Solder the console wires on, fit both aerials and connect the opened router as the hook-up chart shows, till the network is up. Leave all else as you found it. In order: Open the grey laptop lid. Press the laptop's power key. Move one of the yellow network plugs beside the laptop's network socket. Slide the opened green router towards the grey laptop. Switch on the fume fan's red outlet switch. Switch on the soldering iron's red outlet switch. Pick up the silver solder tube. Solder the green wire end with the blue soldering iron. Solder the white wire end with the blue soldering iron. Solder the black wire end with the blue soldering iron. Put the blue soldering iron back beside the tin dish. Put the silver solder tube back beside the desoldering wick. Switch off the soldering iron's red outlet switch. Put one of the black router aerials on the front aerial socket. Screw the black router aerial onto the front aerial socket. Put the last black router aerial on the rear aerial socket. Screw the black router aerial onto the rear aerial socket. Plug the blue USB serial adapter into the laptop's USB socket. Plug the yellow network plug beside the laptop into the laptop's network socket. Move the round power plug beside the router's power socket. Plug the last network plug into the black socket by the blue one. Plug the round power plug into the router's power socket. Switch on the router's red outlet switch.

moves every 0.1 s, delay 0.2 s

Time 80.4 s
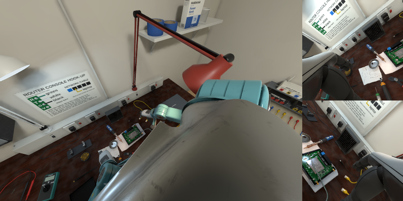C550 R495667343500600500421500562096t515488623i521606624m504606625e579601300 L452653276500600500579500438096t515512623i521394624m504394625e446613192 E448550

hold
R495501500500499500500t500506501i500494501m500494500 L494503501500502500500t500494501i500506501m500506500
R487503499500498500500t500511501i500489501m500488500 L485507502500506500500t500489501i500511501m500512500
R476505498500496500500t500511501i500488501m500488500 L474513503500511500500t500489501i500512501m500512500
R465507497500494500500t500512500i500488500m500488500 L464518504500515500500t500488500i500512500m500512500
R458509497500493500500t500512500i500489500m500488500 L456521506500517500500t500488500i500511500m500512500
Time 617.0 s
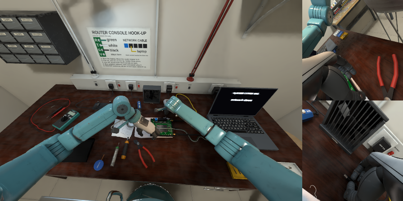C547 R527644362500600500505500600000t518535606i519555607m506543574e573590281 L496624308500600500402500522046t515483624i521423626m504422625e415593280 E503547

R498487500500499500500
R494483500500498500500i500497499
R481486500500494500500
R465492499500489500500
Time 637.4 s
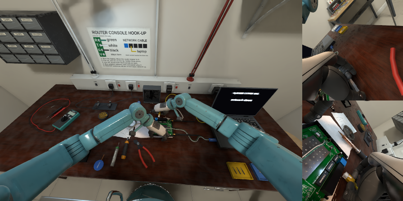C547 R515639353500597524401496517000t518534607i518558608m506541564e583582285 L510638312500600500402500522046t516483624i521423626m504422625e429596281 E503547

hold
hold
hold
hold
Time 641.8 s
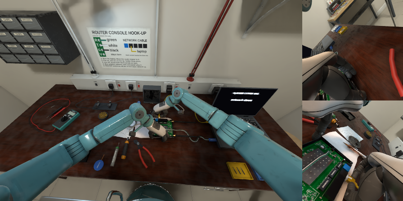C547 R514640347500600496400500510000t516534607i518558608m506541564e575579290 L510638311500600500403500522045t517483625i521423626m505422625e429597281 E503547

R499503494
R498503494500498500500
R496502493500495500500
R496501493499495500500
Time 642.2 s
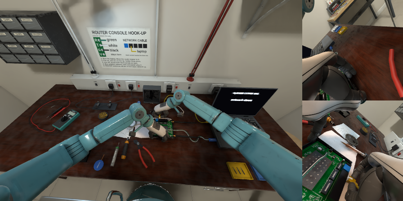C547 R515640346499600496401500517000t515535607i518558608m506541564e577580288 L510638311500600499403500522046t517483625i521423626m505422625e429597281 E503547

R497500493499497500500
R499501493500500500500 Lt495501500
R500501493500503499500 Lt494501500
R500503493499503499500 Lt493501500
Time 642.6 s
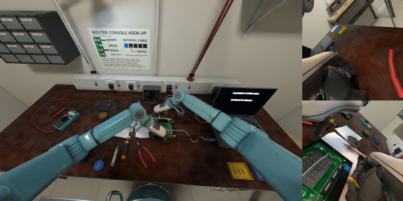C547 R514639345499600496401499512000t514535606i518557608m506541564e577580289 L510638311500600499403500522045t518483625i521423626m505422625e429597281 E503547

Lt491501499
hold
R499503494500500500500
hold
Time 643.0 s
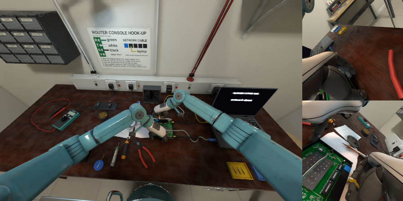C547 R514640345499600496401500515000t514535606i518557608m506541564e578580288 L510639310500600499403500523045t518482625i521423626m506421625e429597281 E503547

hold
L500499506
hold
hold
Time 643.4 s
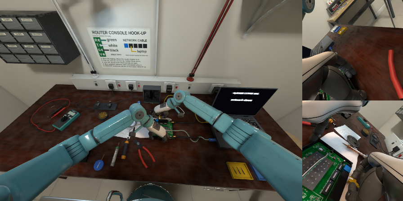C547 R514640345499600496401499515000t514535606i518557608m506541564e578580288 L510639310500600499403500523045t518482625i521423626m506421625e428597281 E503547

hold
hold
hold
hold
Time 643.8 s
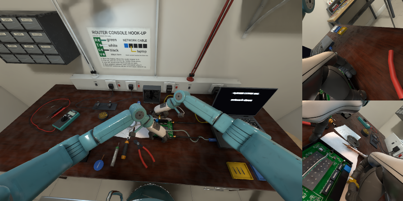C547 R514640345499600496401499515000t514535606i518557608m506541564e578580288 L510638310500600499403500523045t518482625i521423626m506421625e428597281 E503547

hold
hold
hold
hold
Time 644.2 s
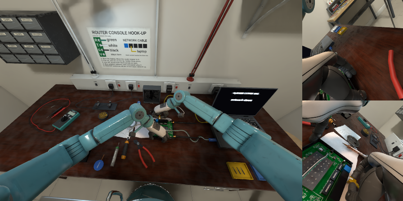C547 R514640345499600496401499515000t514535606i518557608m506541564e578580288 L510638310500600499403500523045t518482625i521423626m506421625e428597281 E503547

hold
hold
hold
hold
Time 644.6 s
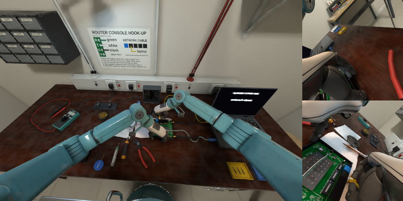C547 R514640345499600496401499515000t514535606i518557608m506541564e578580288 L510638310500600499403500523045t518482625i521423626m506421625e428597281 E503547

R498502494499499499500
R498501494499498499500
R499501493500502500500e508500498
R500501493500507500500
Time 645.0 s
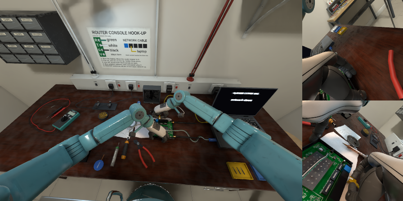C547 R514640345499600495401500515000t514535606i518557608m506541564e578580288 L510638310500600499403500523045t518482625i521423626m506421625e428597281 E503547

R500502493500509500500
R499502493499507500500
R499503492499501500500
R498503492500496499500
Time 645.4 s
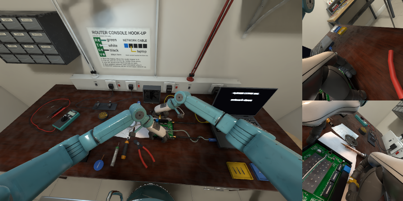C547 R515639344498600496403499524000t513535606i518558608m506541564e582580287 L510639310500600499403500523045t517482625i521423626m506421625e428597281 E503547

R496504492500493499500
R496503493499493500500
R497503493499498500500
R499503493499503499500
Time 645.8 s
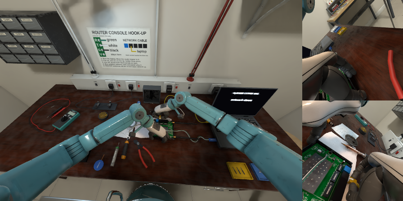C547 R515639344499600496402499519000t513535606i518557608m506541564e580580287 L510639310500600499403500523045t518482625i521423626m506421625e428597281 E503547

R499503493500506499500
R499503493500506500500
R498503493499501500500
R498502493499496500500
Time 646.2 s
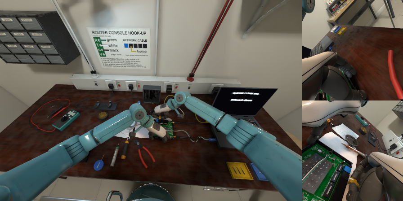C547 R515639344499600496403499524000t513535606i518558608m506541564e582581286 L510639310500600499403500523045t518482625i521423626m506421625e428597281 E503547

R497502493
hold
hold
hold
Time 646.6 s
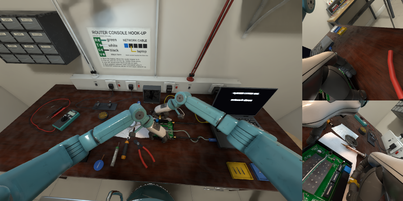C547 R515639344498600496402499522000t512535606i518557608m506541564e581580287 L510639310500600499403500523045t518482625i521423626m506421625e429597281 E503547

hold
hold
hold
hold
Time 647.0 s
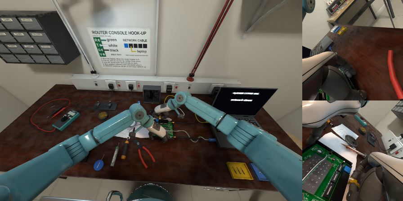C547 R515639344498600496402499522000t512535606i518557608m506541564e581580287 L510639310500600499403500523045t518482625i521423626m506421625e428597281 E503547

hold
hold
R498503493499499499500
R498503493499498499500
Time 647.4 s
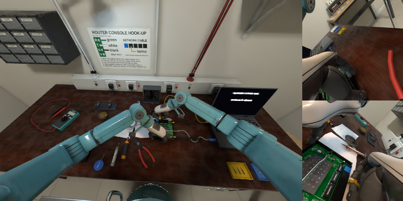C547 R515639344498600496402499522000t512535606i518557608m506541564e581580287 L510639310500600499403500523045t518482625i521423626m506421625e428597281 E503547

R498502493
R499501493500502499500
R500501492500507499500
R500502492500509500500
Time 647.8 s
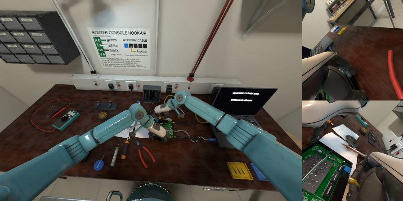C547 R515639344499600496402499521000t512535606i518557608m506541564e582580287 L510639310500600499403500523045t518482625i521423626m506421625e428597281 E503547

R499503492499507500500
R498504492499501500500
R497504492499496500500 Lt496502500
R497504492499493499500
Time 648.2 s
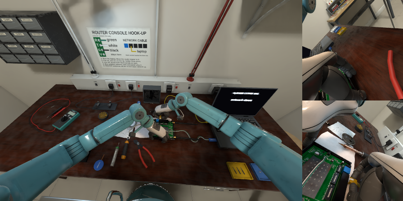C547 R515638343498600496405499531000t512535606i518558608m506541564e584581285 L510639310500600499403500523045t517482625i521423626m506421625e428597281 E503547

R496504492499493499500 Lt494502500
R498504492499498499500 Lt492502500
R499504492500503500500 Lt490502500
R499504492500506500500
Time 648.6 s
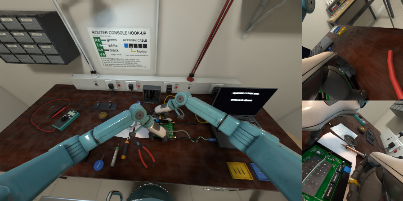C547 R515639343499600496403500524000t512535606i518558608m506541564e582581286 L510639310500600499403500523045t519482625i521423626m506421625e429597281 E503547

R499503492499506500500
R498503493499501499500
R498503493499496499500
hold
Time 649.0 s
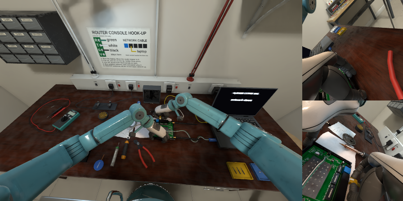C547 R515639343498600496405499531000t511536606i518558608m506541564e584581285 L510639310500600499403500523045t518482625i521423626m506421625e429597281 E503547

hold
hold
hold
hold
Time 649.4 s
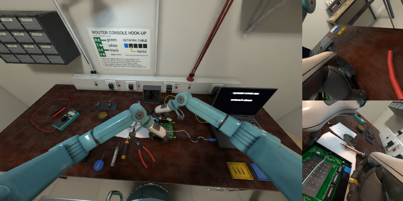C547 R515639343498600496404500528000t512535606i518558608m506541564e584581286 L510639310500600499403500523045t518482625i521423626m506421625e429597281 E503547

hold
hold
hold
hold
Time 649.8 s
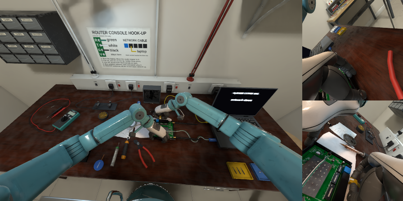C547 R515639343498600496404500528000t512535606i518558608m506541564e584581286 L510639310500600499403500523045t518482625i521423626m506421625e429597281 E503547

hold
hold
R497502493499497500500
R498502492
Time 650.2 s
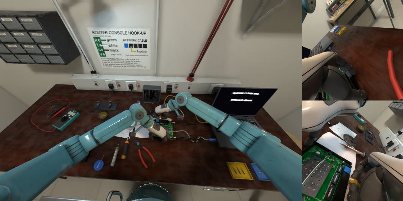C547 R515639343498600496404500528000t512535606i518558608m506541564e583581286 L510639310500600499403500523045t518482625i521423626m506421625e429597281 E503547

R499502492500501499500
R500502492500505499500e510500496
R500503492499507500500
R499503492499506500500
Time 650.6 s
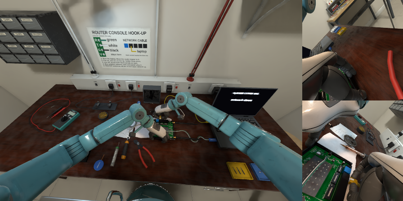C547 R516638343498600496404500528000t512536606i518558608m506541564e585581285 L510639310500600499403500523045t518482625i521423626m507421625e429597281 E503547

R498504492499501500500
R497504492499496500500
R496504492499493499500
R497504492499494499500
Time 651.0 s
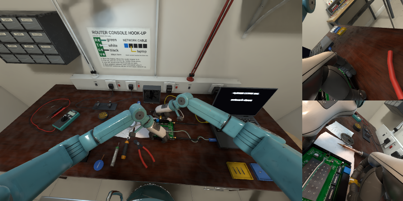C547 R516638343498600496405499533000t511536606i518558608m506541564e586581285 L510639310500600499403500523045t517482625i521423626m507421625e429597281 E503547

R497504492499498500500
R498504492500503500500
R499504492500506499500
R499504492499506499500
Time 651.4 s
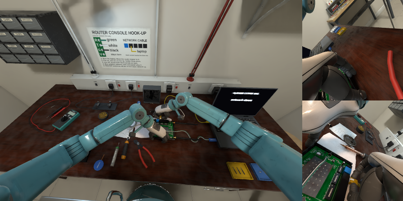C547 R516638343498600496404499528000t511536606i518558608m506541564e585581285 L510639310500600499403500523045t517482625i521423626m507421625e429597281 E503547

R498504492499501500500
R497503492499496500500
hold
hold
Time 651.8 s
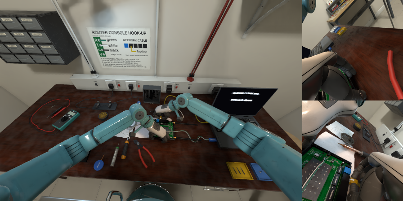C547 R516638343498600496406499533000t511536606i518558608m506541564e586581285 L510639310500600499403500523045t517482625i521423626m507421625e429597281 E503547

hold
hold
hold
hold
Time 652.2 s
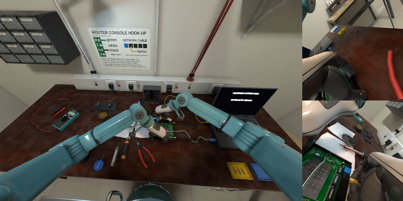C547 R516638343498600496405499531000t511536606i518558608m506541564e585581285 L510639310500600499403500523045t517482625i521423626m507421625e429597281 E503547

hold
hold
hold
hold
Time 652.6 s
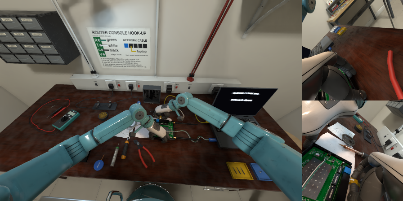C547 R516638343498600496405499531000t511536606i518558608m506541564e585581285 L510639310500600499403500523045t517482625i521423626m507421625e428597281 E503547

hold
hold
hold
hold
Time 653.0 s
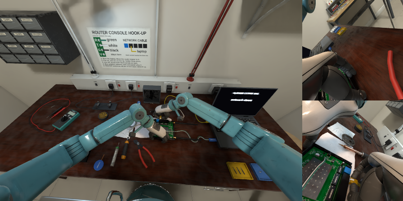C547 R516638343498600496405499531000t511536606i518558608m506541564e585581285 L510639310500600499403500523045t517482625i521423626m507421625e429597281 E503547

hold
hold
hold
hold
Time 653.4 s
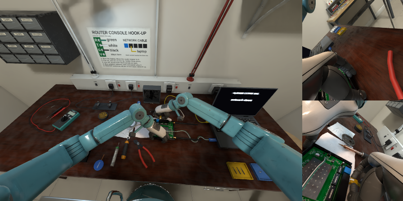C547 R516638343498600496405499531000t511536606i518558608m506541564e585581285 L510639310500600499403500523045t517482625i521423626m507421625e429597281 E503547

hold
hold
hold
hold
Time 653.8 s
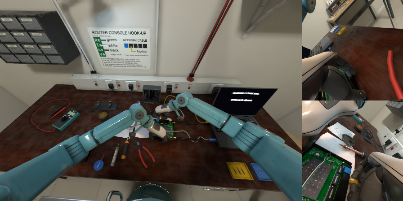C547 R516638343498600496405499531000t511536606i518558608m506541564e585581285 L510639310500600499403500523045t517482625i521423626m507421625e429597281 E503547

hold
hold
hold
hold
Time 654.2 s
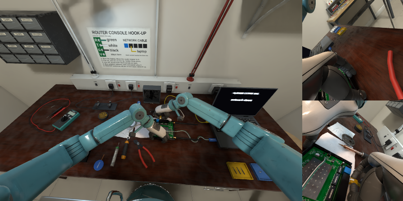C547 R516638343498600496405499531000t511536606i518558608m506541564e585581285 L510639310500600499403500523045t517482625i521423626m507421625e429597281 E503547

hold
hold
hold
hold
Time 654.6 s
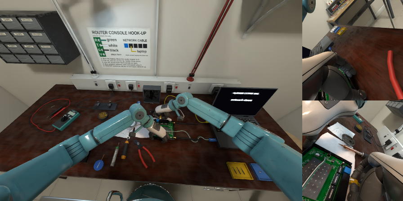C547 R516638343498600496405499531000t511536606i518558608m506541564e585581285 L510639310500600499403500523045t517482625i521423626m507421625e429597281 E503547

hold
hold
hold
hold
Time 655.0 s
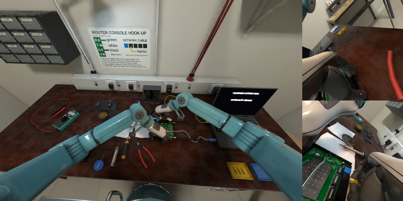C547 R516638343498600496405499531000t511536606i518558608m506541564e585581285 L510639310500600499403500523045t517482625i521423626m507421625e429597281 E503547

hold
hold
hold
hold
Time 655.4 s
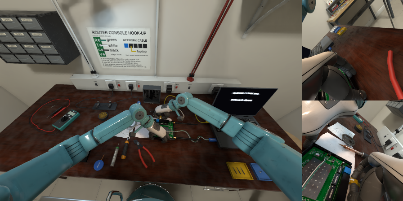C547 R516638343498600496405499531000t511536606i518558608m506541564e585581285 L510639310500600499403500523045t517482625i521423626m507421625e429597281 E503547

hold
hold
R498505495
R498505497
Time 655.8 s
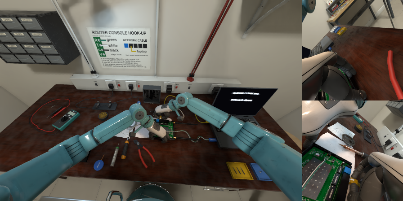C547 R516638343498600496405499531000t511536606i518558608m506541564e585581285 L510639310500600499403500523045t517482625i521423626m507421625e429597281 E503547

R499505499500499499500
R499504500
R499504500
R499503501 Lt498502500
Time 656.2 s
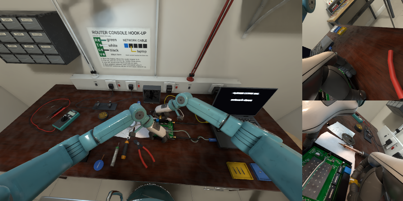C547 R516639344498600496405500531000t511536606i518557608m506541564e584581286 L510638310500600499403500523045t516482625i521423626m506421625e429597281 E503547

R499503502 Lt499502500
R499502503 Lt500502500
Lt500501500
hold
